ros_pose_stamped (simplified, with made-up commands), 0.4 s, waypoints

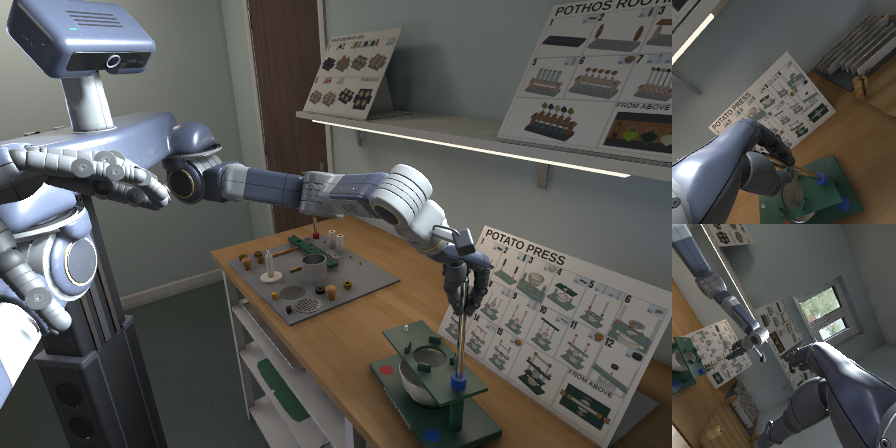R 321 -362 538, 67 23 -71, 36 73 58, 96, tips 15 -12 123, 21 106 124, 4 106 125, -13 107 122, -28 104 102. L 645 -15 285, -1 0 -100, -81 -58 1, 2, tips 14 -39 124, 23 -52 124, 6 -60 125, -10 -40 62, -21 -39 56. Base. Camera 569 -629 675, -19 91 -37, 98 18 -6
right_pose: {position: {x: 0.3208, y: -0.3619, z: 0.5383}, orientation: {x: 0.284, y: 0.879, z: 0.230, w: 0.306}}
right_gripper: {position: 0.0960}
right_thumb: {thumb_x: 0.0149, thumb_y: -0.0120, thumb_z: 0.1231}
right_index: {index_x: 0.0211, index_y: 0.1056, index_z: 0.1242}
right_middle: {middle_x: 0.0040, middle_y: 0.1063, middle_z: 0.1253}
right_ring: {ring_x: -0.0125, ring_y: 0.1067, ring_z: 0.1216}
right_little: {little_x: -0.0281, little_y: 0.1044, little_z: 0.1022}
left_pose: {position: {x: 0.6450, y: -0.0150, z: 0.2855}, orientation: {x: 0.890, y: -0.456, z: -0.002, w: 0.002}}
left_gripper: {position: 0.0018}
left_thumb: {thumb_x: 0.0144, thumb_y: -0.0388, thumb_z: 0.1236}
left_index: {index_x: 0.0230, index_y: -0.0516, index_z: 0.1240}
left_middle: {middle_x: 0.0063, middle_y: -0.0597, middle_z: 0.1247}
left_ring: {ring_x: -0.0097, ring_y: -0.0401, ring_z: 0.0617}
left_little: {little_x: -0.0214, little_y: -0.0391, little_z: 0.0557}
base: {forward: 0.0000, left: 0.0000, turn_left: 0.000}

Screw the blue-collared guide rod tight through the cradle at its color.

right_pose: {position: {x: 0.3205, y: -0.3593, z: 0.5391}, orientation: {x: 0.284, y: 0.879, z: 0.230, w: 0.306}}
left_pose: {position: {x: 0.6436, y: -0.0118, z: 0.2851}, orientation: {x: 0.675, y: -0.738, z: -0.003, w: 0.000}}
left_gripper: {position: 0.0003}
left_thumb: {thumb_x: 0.0169, thumb_y: -0.0498, thumb_z: 0.1199}
left_index: {index_x: 0.0222, index_y: -0.0484, index_z: 0.1234}
left_middle: {middle_x: 0.0063, middle_y: -0.0530, middle_z: 0.1219}
left_ring: {ring_x: -0.0096, ring_y: -0.0413, ring_z: 0.0572}
left_little: {little_x: -0.0209, little_y: -0.0399, little_z: 0.0526}
